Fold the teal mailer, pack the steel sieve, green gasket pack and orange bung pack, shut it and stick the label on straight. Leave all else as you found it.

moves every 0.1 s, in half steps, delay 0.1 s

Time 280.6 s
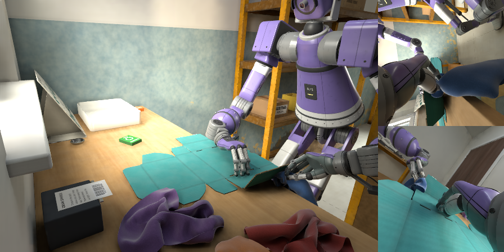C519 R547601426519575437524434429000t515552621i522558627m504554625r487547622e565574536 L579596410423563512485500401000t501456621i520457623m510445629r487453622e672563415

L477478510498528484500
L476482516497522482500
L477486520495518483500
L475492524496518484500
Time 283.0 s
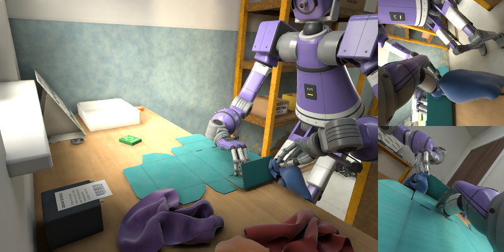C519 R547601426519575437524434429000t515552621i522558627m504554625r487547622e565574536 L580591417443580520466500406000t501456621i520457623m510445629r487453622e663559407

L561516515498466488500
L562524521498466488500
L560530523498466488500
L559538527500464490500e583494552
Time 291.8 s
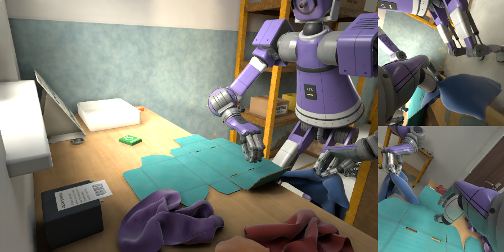C519 R552585421516595472544468416030t515525624i521569625m504569625r488570621e547561524 L613601420450587499502500400000t498454620i520459622m510447628r487452622e701549422

R511502482511494506500t500493500i500507500m500507500r500507500
R513504482509494505500t500498500i500502500m500502500r500502500
R515504481509496505500t500493500i500507500m500507500r500507500
R515508481509496505500t500498500i500502500m500501500r500502500
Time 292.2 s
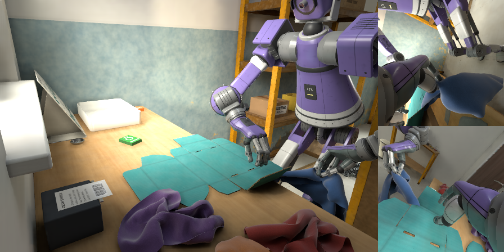C519 R555586418513597480548476416041t515519624i521575625m504575625r488575622e546559517 L612601420450587499502500400000t498454620i520459622m510447628r487452622e701549422

R517510479509496505500t500493500i500506500m500506500r500507500
R515514479507498505500t500489500i500510500m500510500r500510500
R508508487t500484500i500515500m500515500r500515500
Rt500482500i500517500m500517500r500517500
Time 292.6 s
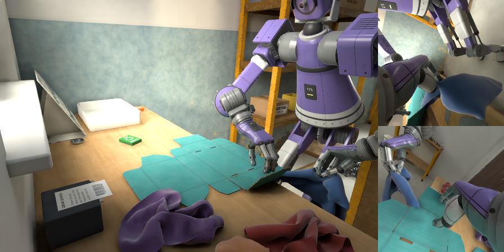C519 R558588414510598485551482416064t515508624i521587626m504586625r488587622e547557512 L613601420450587499502500400000t498454620i520459622m510447628r487452622e701549422

R500500500500500500500t500483500i500516500m500518500r500514500
Rt501483497i500517497m500518498r500514498
Rt501483493i500516493m500517495r500516496
Rt500484492i500514493m500513494r500517493
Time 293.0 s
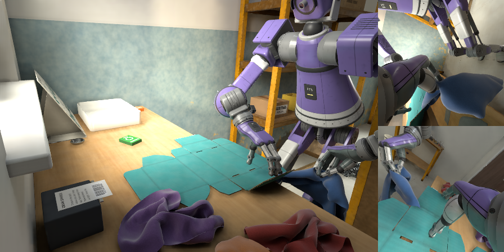C519 R558588414510598485551482416096t515485622i521608623m504609624r487607620e547557512 L613601420450587499502500400000t498454620i520459622m510447628r487452622e701549422

Rt497488493i500512493m500511494r500513493 L502498500
Rt499493496i500506496 L502498502
Ri500502498r500503498
Rt501500500
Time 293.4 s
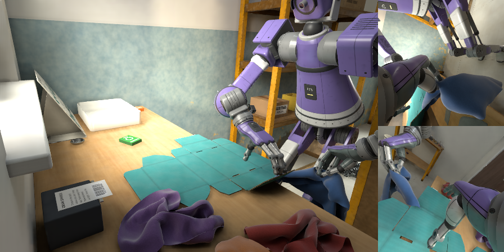C519 R558588414510598485551482416096t514474615i521618617m504619618r487620613e547557512 L613601421450587499502500400000t498454620i520459622m510447628r487452622e701548422

Rt501501500
hold
hold
R505524491496498501500t500499499i500501499m500500499
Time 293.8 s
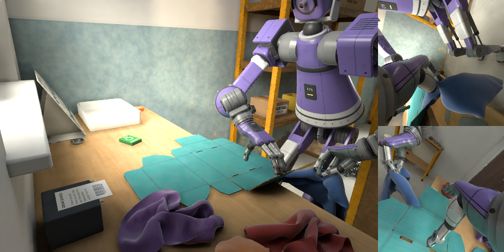C519 R558588414510598485551482416096t515475615i521619616m504620618r487620613e548557512 L613601421450587499502500400000t498454620i520459622m510447628r487452622e701548422

R508544485494496499500t500499500i500500499
R506542489494498499500
R503526495496500499500t500502502i500498502m500498502r500498502
R500518500496500499500t500503501i500500501m501500500
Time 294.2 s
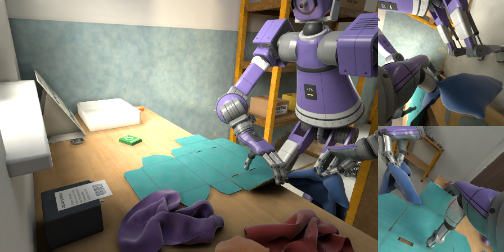C519 R559596411511598481552478417096t515475616i521619616m504619617r487620614e551560511 L613601421450587499502500400000t498454620i520459622m510447628r487452622e701548422

R498518502495500497500t500508504i500497502m500498501r500496503
R495516507t500502501i500499500m500497502
R495512509498500498500t500504502i500496502m500498501r500495503
R497512507498500498500i499495502r500498501
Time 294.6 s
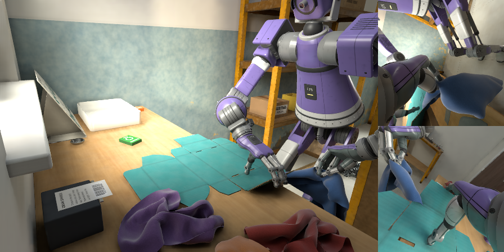C519 R559598412513597478551475418096t515478617i522619616m504616619r487618616e551561512 L613600421450587499502500400000t498454620i520459622m510447628r487452622e701548422

Rt500505502i499494503m500499500r500497501
Rr500497501
Rr500498501
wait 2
R496508511489500492500
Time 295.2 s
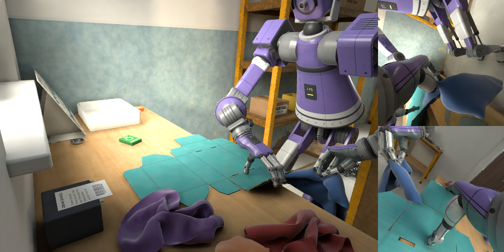C519 R559597412513597478551475418096t515477617i521617617m504616619r487617616e551561513 L613601421450587499502500400000t498454620i520459622m510447628r487452622e701548422

R490502516475500484500
R487504522469500481500r500498501
R487508522468498479500t500504502i500497502
R486514524468498479500t500504501i500498501m500499500r500499501
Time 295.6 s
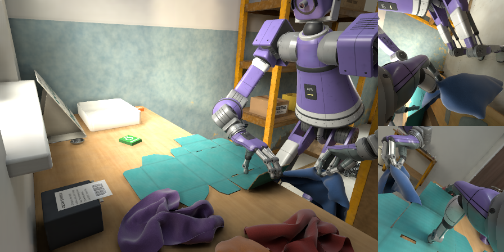C519 R557594415523589461548455424096t515482619i521613619m504616619r487615617e553565520 L613600421450587499502500400000t498454620i520459622m510447628r487452622e701548422

R486518524468500479500t500503501i500497501m500498501r500498501
R488526524471500480500t499503501i500496501
R491530522473500484500t499501501i500497502m500498501r500498501 L500500498
R495534519480498487500t498500501i500497502m500498501 L502500498
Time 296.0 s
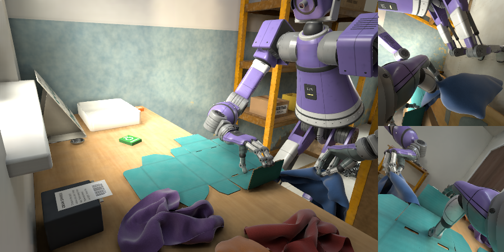C519 R553592419532578447541438433096t517494622i521610620m504614620r488613618e556568525 L613600421450587499502500400000t498454620i520459622m510447628r487452622e701548422

R498538514486498490500t498498500i500496502m500497501r500498501 L506500497
R500540510t498490498i500497501m500498501 L508502497
R501542508t498487498m500499501 L508502499
R503544506498498498500t498485499i500497502 L508500499
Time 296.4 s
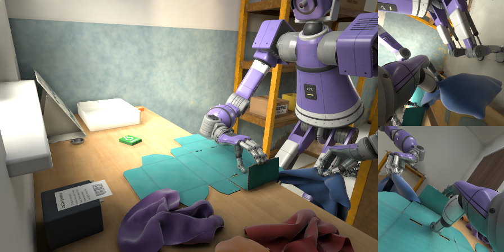C519 R551594422535575443540434437090t518506623i521611621m504612621r488612619e557569526 L615600421450587499502500400000t498454620i520459622m510447628r487452622e702548423

R505544503504500501500t498484499i500496502m500499501 L508500497
R506544501513500508500t497483500i500495502m500498501
R508542499520500511500t498482500i500493502m500497501
R508540499515500508500t498482500i500493502r500499501
